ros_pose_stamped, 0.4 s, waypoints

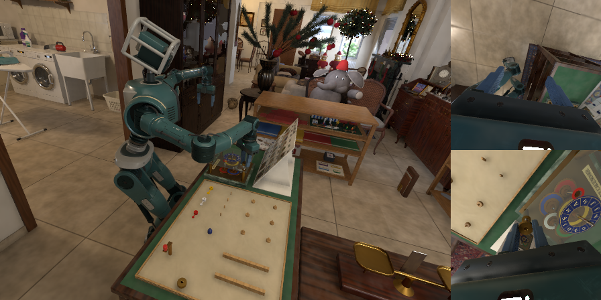R 498 -206 131, 0 0 -100, -54 84 0, 26. L 299 360 240, 0 0 -100, 92 -38 0, 86. Base. Camera 281 -1164 714, 10 88 -47, 99 -7 9
right_pose: {position: {x: 0.4982, y: -0.2061, z: 0.1305}, orientation: {x: -0.282, y: 0.960, z: -0.001, w: 0.002}}
right_gripper: {position: 0.0263}
left_pose: {position: {x: 0.2987, y: 0.3603, z: 0.2402}, orientation: {x: 0.831, y: 0.557, z: -0.002, w: 0.001}}
left_gripper: {position: 0.0860}
base: {forward: 0.0000, left: 0.0000, turn_left: 0.000}

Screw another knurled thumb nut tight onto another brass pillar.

right_pose: {position: {x: 0.4980, y: -0.2060, z: 0.1276}, orientation: {x: -0.280, y: 0.960, z: -0.001, w: 0.002}}
right_gripper: {position: 0.0000}
left_pose: {position: {x: 0.2986, y: 0.3604, z: 0.2402}, orientation: {x: 0.831, y: 0.557, z: -0.002, w: 0.001}}
